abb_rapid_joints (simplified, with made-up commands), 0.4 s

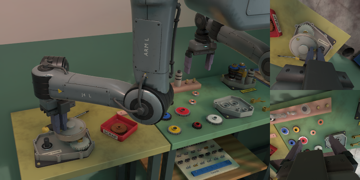R joints 0 -2 -1 101 -9 -100 10, 428 -220 156, 0 0 -100, 0 -100 0, 94. L joints -6 -7 43 100 -68 -91 -137, 305 386 94, 0 0 -100, -32 95 0, 14. Torso joints 647. Base. Camera -480 511 682, 78 -38 -50, -41 -91 5
T_ROB_R: MoveAbsJ [-0.4,-1.7,-0.5,100.7,-9.4,-100.5,9.8], v10, fine, tool0;
T_ROB_R: g_MoveTo 94.0;
T_ROB_L: MoveAbsJ [-6.1,-7.2,42.7,99.7,-67.8,-91.2,-136.5], v10, fine, tool0;
T_ROB_L: g_MoveTo 13.7;
Set_torso [646.8];
Set_base [0.0,0.0,0.0];

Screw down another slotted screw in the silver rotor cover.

T_ROB_L: MoveAbsJ [-8.8,-10.0,40.4,104.5,-48.1,-92.0,-106.8], v50, fine, tool0;
Set_base [0.0,0.2,0.0];
